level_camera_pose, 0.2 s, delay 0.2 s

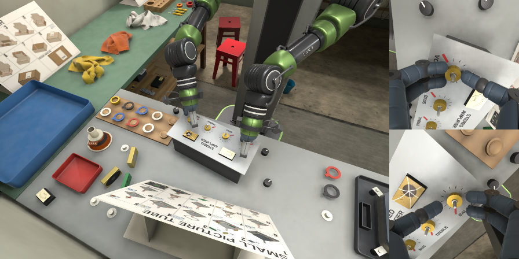R -35 578 460, 0 100 1, -25 0 97, 30, tips 0 -24 129, 12 23 130, -12 23 130. L 142 585 348, 0 100 0, -30 0 -95, 17, tips 0 18 130, 12 -17 131, -12 -17 130. Base. Camera 703, -3 81 58, 100 4 0
R491644365500600501475500597030t500500500i500500500m500500500 L536646337500600500470500405017t500500500i500500500m500500500 B500500500

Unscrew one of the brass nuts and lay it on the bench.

R491647365500600500475500597030 L536646337500600500475500403010t500497499i500503500m500506500
